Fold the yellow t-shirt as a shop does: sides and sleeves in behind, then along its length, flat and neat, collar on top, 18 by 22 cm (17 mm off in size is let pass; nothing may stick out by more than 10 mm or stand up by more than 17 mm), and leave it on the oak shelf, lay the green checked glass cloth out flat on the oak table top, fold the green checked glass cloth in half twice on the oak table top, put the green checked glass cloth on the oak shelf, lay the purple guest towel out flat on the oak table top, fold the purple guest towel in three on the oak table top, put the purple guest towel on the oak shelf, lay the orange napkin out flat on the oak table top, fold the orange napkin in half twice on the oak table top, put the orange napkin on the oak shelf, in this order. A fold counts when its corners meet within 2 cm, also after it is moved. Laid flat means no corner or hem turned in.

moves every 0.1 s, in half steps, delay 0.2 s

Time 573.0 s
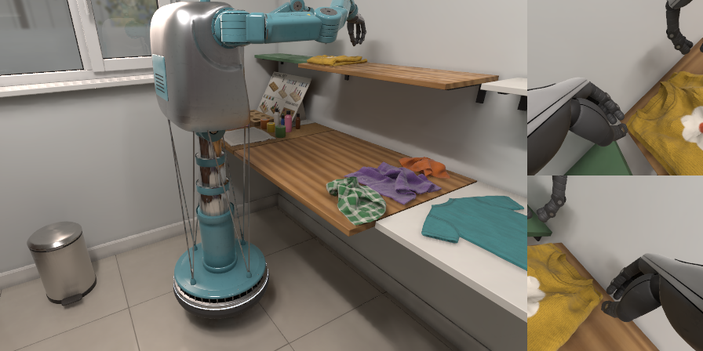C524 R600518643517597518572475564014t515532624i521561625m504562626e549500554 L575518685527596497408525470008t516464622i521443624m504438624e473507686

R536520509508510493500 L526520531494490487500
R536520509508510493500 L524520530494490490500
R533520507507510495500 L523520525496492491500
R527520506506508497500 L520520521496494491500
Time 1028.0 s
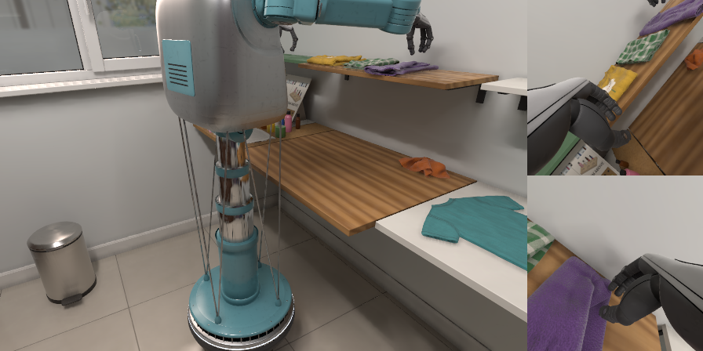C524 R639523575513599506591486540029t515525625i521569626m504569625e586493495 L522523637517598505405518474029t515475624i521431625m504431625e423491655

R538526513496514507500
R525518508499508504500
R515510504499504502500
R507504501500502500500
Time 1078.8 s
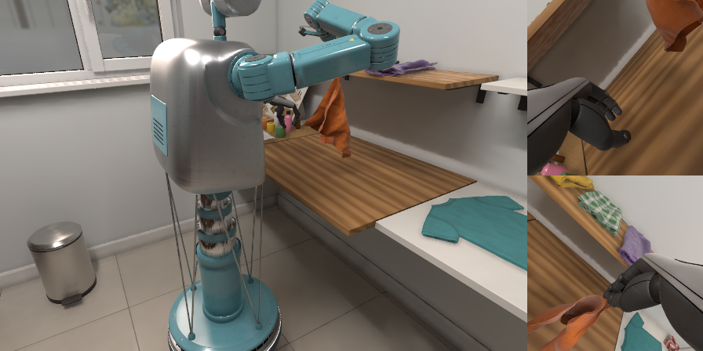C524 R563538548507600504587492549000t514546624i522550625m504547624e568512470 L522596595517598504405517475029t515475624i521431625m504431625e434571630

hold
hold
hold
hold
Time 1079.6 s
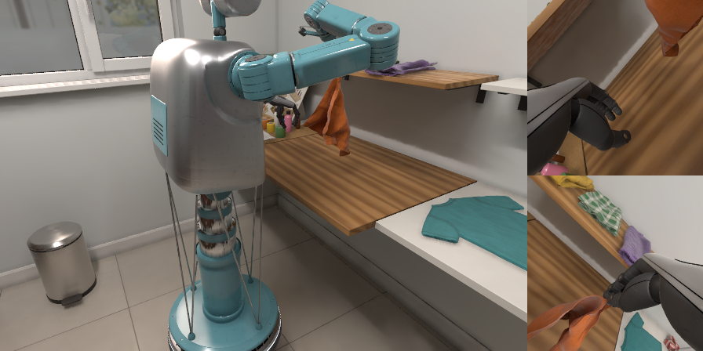C524 R563538548507600504587492549000t514546624i522550625m504547624e568512470 L522596595517598504405517475029t515475624i521431625m504431625e434571630

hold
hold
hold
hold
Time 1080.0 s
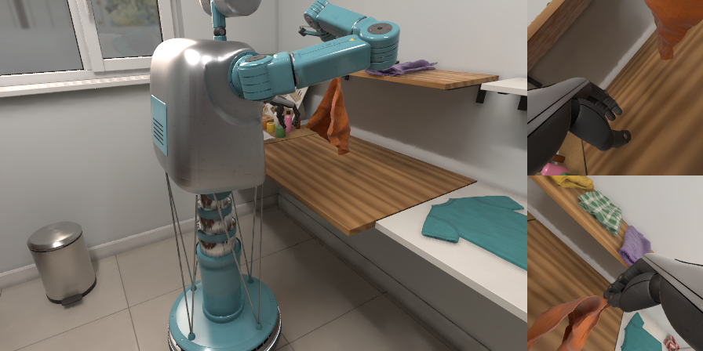C524 R563538548507600504587492549000t514546624i522550625m504547624e568512470 L522596595517598504405517475029t515475624i521431625m504431625e434571630

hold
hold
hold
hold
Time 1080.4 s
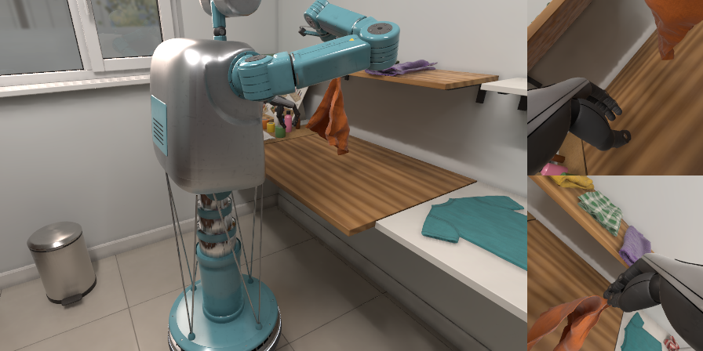C524 R563538548507600504587492549000t514546624i522550625m504547624e568512470 L522596595517598504405517475029t515475624i521431625m504431625e434571630

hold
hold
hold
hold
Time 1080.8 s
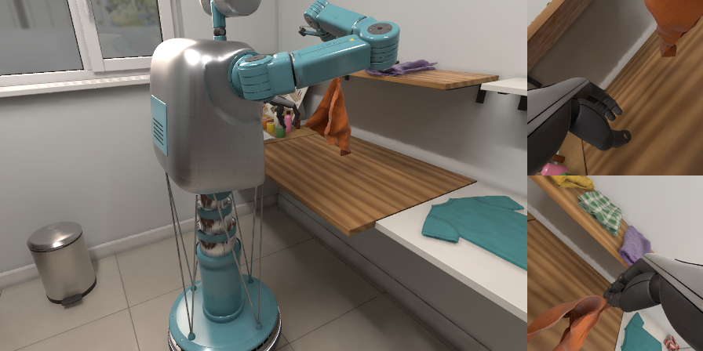C524 R563538548507600504587492549000t514546624i522550625m504547624e568512470 L522596595517598504405517475029t515475624i521431625m504431625e434571630

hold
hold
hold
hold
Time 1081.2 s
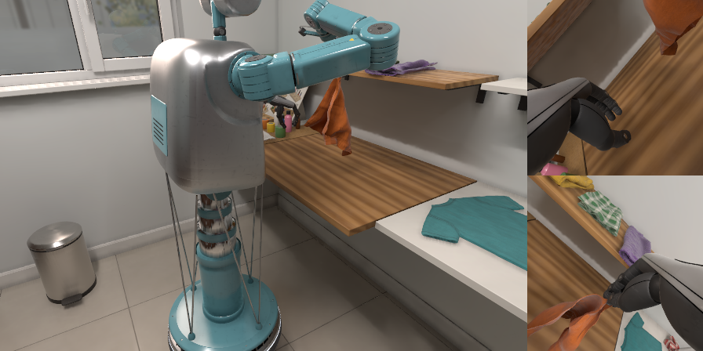C524 R563538548507600504587492549000t514546624i522550625m504547624e568512470 L522596595517598504405517475029t515475624i521431625m504431625e434571630

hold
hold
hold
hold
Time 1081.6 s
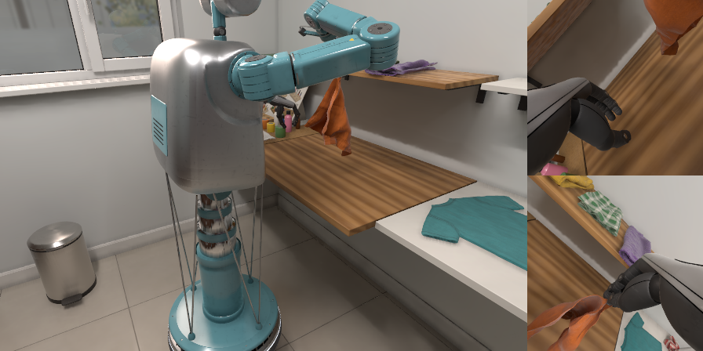C524 R563538548507600504587492549000t514546624i522550625m504547624e568512470 L522596595517598504405517475029t515475624i521431625m504431625e434571630

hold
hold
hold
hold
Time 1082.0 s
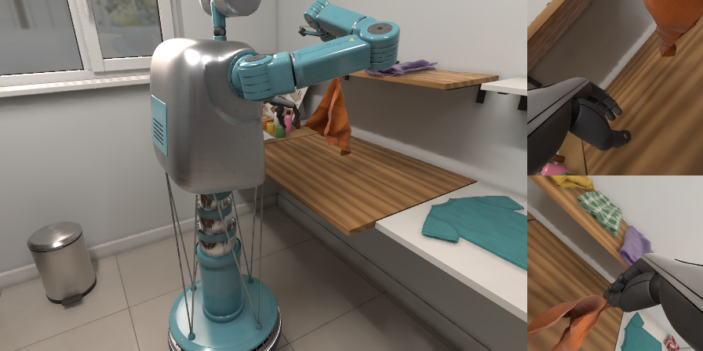C524 R563538548507600504587492549000t514546624i522550625m504547624e568512470 L522596595517598504405517475029t515475624i521431625m504431625e434571630

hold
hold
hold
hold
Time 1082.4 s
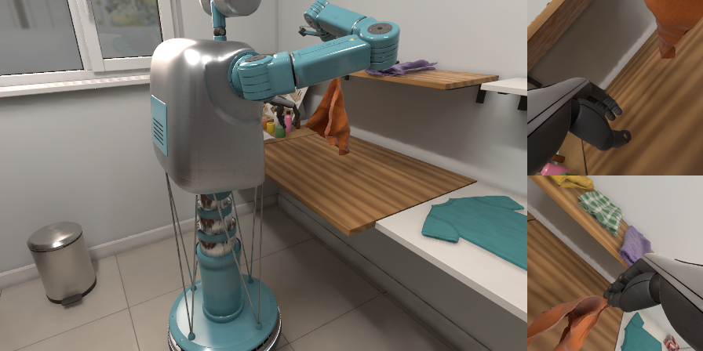C524 R563538548507600504587492549000t514546624i522550625m504547624e568512470 L522596595517598504405517475029t515475624i521431625m504431625e434571630

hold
B493499500
B478499501
B465500501
B460500500
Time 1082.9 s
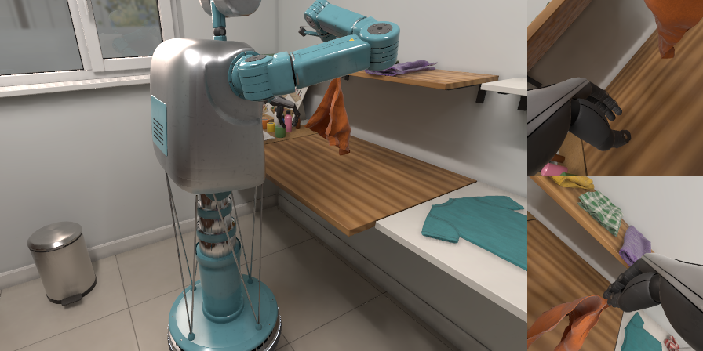C524 R563539548507600504587492549000t514546624i522550625m504547624e567512469 L522596595517599504405517475029t515475624i521431625m504431625e433571629

B467499500
B482499500
hold
hold
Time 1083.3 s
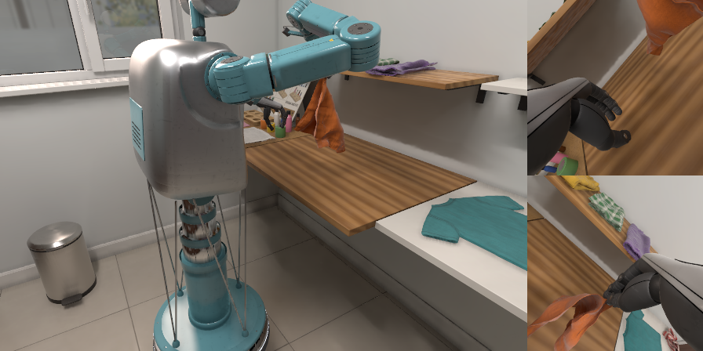C524 R548538539508600505587491549000t514546624i522550625m504547624e554512461 L507595587517598504405518475029t515475624i521431625m504431625e420571621

hold
hold
hold
hold
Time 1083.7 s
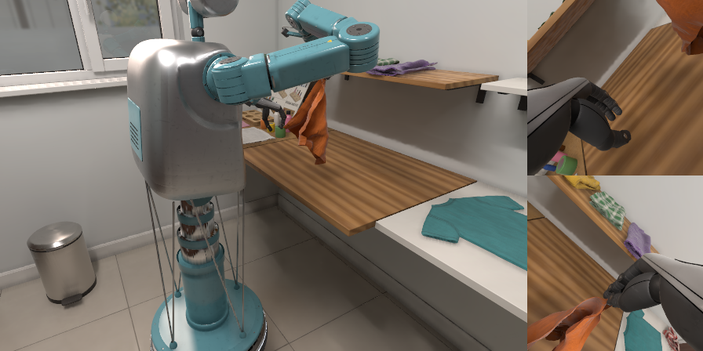C524 R548538539507600504587492549000t514546624i522550625m504547624e553512461 L507596586517598504405517474029t515475624i521431625m504431625e419571621

hold
hold
hold
hold
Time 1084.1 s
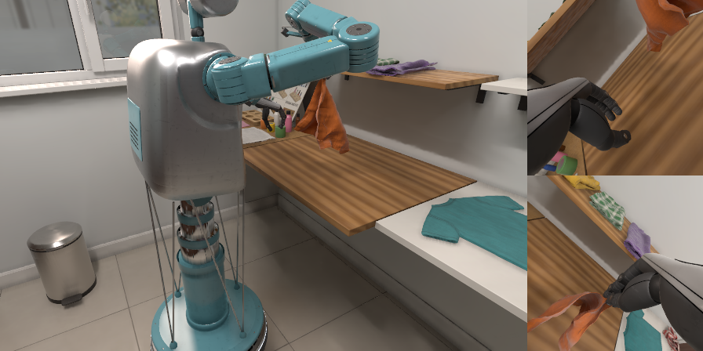C524 R548538539507600504587492549000t514546624i522550625m504547624e553512461 L507596586517598504405517475029t515475624i521431625m504431625e419571621

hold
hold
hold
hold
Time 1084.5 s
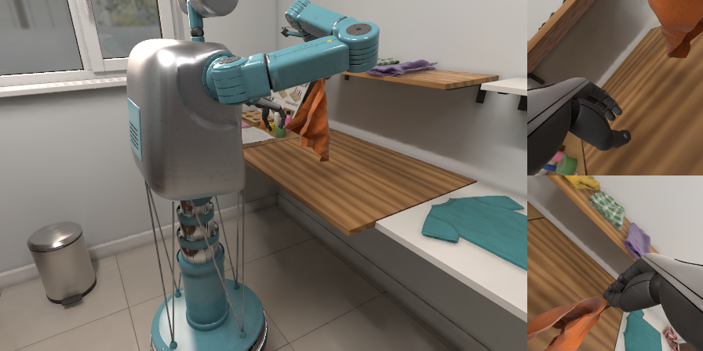C524 R548538539507600504587492549000t514546624i522550625m504547624e553512461 L507596586517598504405517475029t515475624i521431625m504431625e419571621

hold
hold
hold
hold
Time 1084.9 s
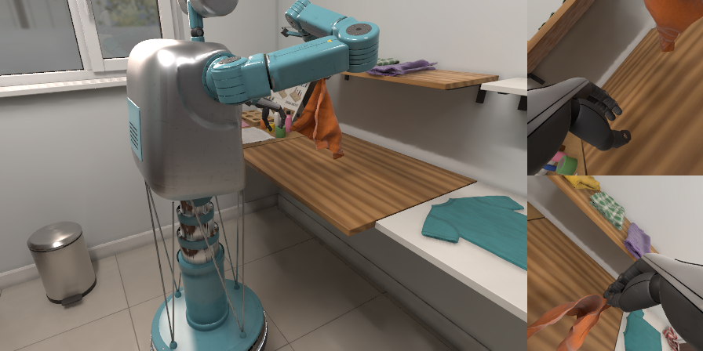C524 R548538539507600504587492549000t514546624i522550625m504547624e553512461 L507596586517598504405517475029t515475624i521431625m504431625e419571621

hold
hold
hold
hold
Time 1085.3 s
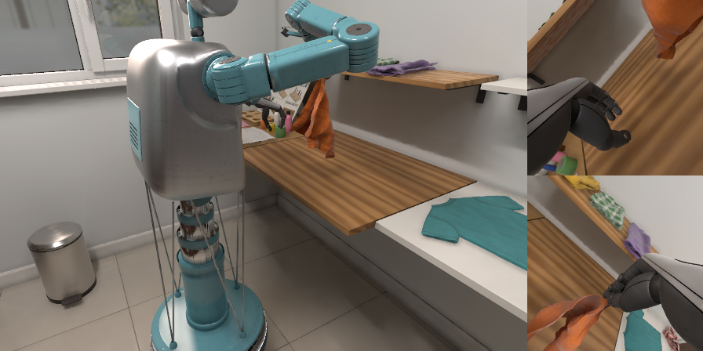C524 R548538539507600504587492549000t514546624i522550625m504547624e553512461 L507596586517598504405517475029t515475624i521431625m504431625e419571621

R502500501500502500500 L501498498503500499500t500503500i500497500m500497500
R504500500500504500500e499488497 L504498498505498499500t500508500i500492500m500492500
R511500502501506498500e496482495 L507496495513496498500
R515502502502510497500e497486498 L512492495517494498500
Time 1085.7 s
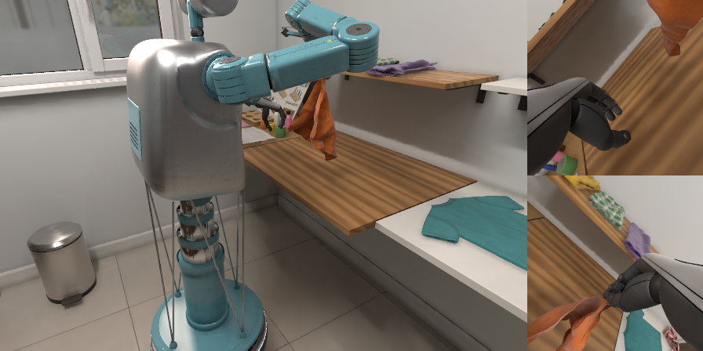C524 R548538539507600504587492549000t514546624i522550625m504547624e553512461 L507595586517598505405518475030t515475624i521430625m504431625e419571621

R517502503502512497500e497492505 L516490493523494497500
R520502505500514496500e497492510 L517492491525494496500
R520502505500514496500 L517492491527492497500
R520500505502514497500 L518490492527492497500
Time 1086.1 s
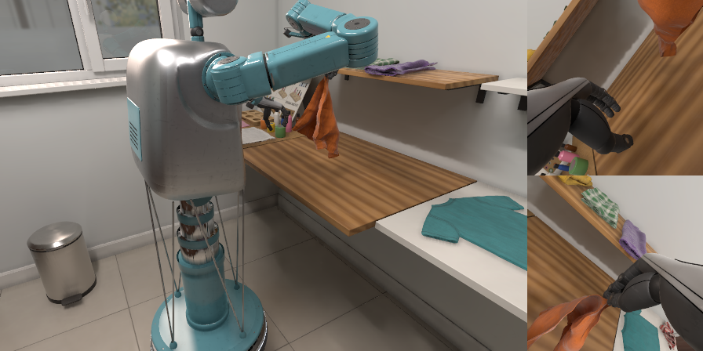C524 R551538540509599505590490543000t514546624i522550625m504547624e552509461 L510594586518597517406523473044t515483624i521423625m504423625e426575618

R521502503502516497500 L517490491527492497500
R521502503502516497500e494486510 L517490491526492494500
R520502505500514496500e494482506 L517492491526492494500
R520502505500514496500e493482508 L517492491527494497500
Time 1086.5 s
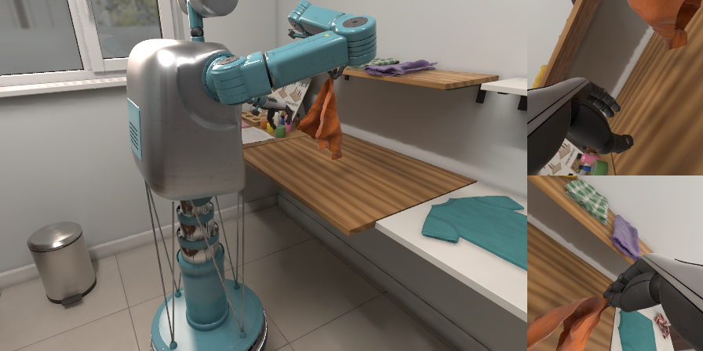C524 R556539541512599504594487533000t514546624i522550625m504547624e552509463 L513592584519591537408530473044t515483624i521423625m504423625e436578613

R520502505502514497500 L517492491525494496500
R520502505502514497500 L518492492522492494500
R516500505502512497500 L516492493513492494500
R512502503501510498500e494488510 L510494494503494490500
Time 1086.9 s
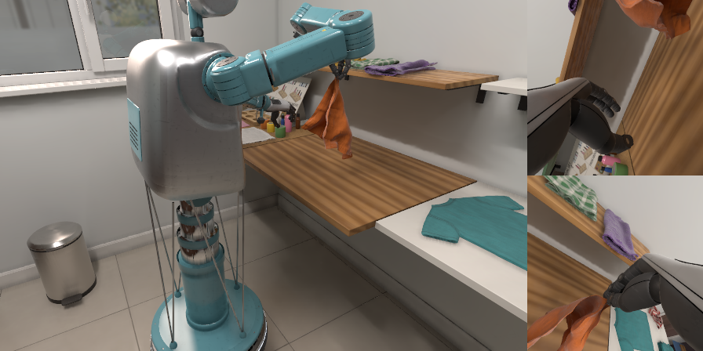C524 R560539542515599503596484523000t514546624i522550625m504547624e551505465 L517590583520581555411538475044t515483624i521423625m504423625e445580608

R511502502498508499500e494486506 L507494495492494486500
R510500503501506498500e494484503 L506496494483494486500
R508500502501504498500 L506496494479496484500
R508500502500506500500 L506496494478496483500
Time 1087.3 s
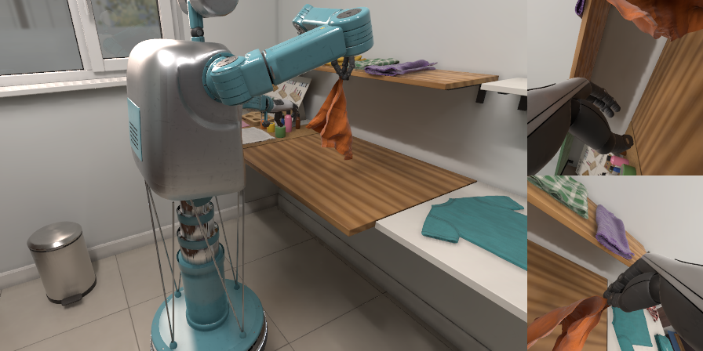C524 R564539542517598503597483515000t514546624i522550625m504547624e550504466 L520588582522578559415546472044t515483624i521423625m504423625e448581605

R506500501500506500500 L505496496478494483500
R506502501500504500500 L505496496478494483500e488506497
R509500501500504500500 L505496496479496484500
R508500502498506499500 L505496496479496484500
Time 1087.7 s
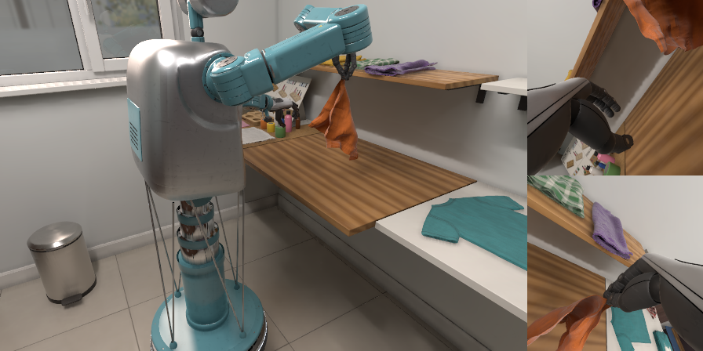C524 R565540543518598502598482511000t514546624i522550625m504547624e549503467 L521587581530583547423550461044t515483624i521423625m504423625e446583604

R508502502499506497500 L505498496479494484500
R508500502501506498500 L505498496478494483500
R509500501500506500500 L506496494479494481500
R506500501500504500500 L506498494480496482500
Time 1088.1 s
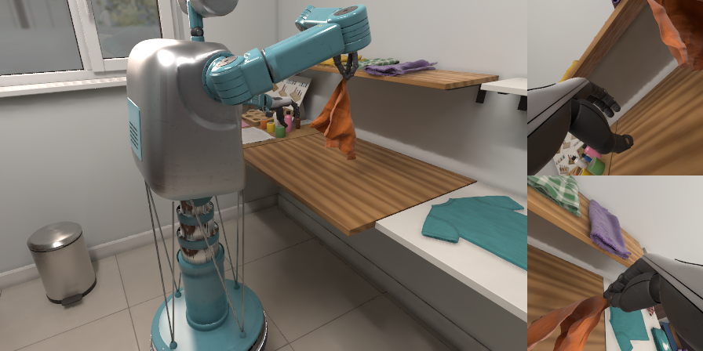C524 R567540543518598501598481508000t514546624i522550626m504547624e549503469 L523587579539585535431552450044t515483624i521423625m504423625e443585603

R506502501500504500500 L505498496479496484500e488508497
R508500502500506500500 L505498496479494484500
R508500502500506500500 L505498496478494483500
R508500502501506498500 L505498496478496483500
